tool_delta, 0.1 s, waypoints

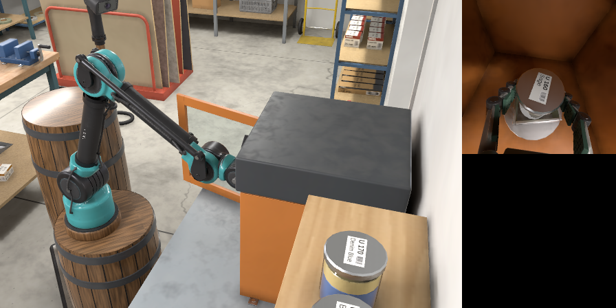R 204 868 898, 71 61 -34, -44 0 -90, 75. Camera 1860, 0 55 83, 100 1 0

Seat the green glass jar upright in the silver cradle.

R500500500500500500526
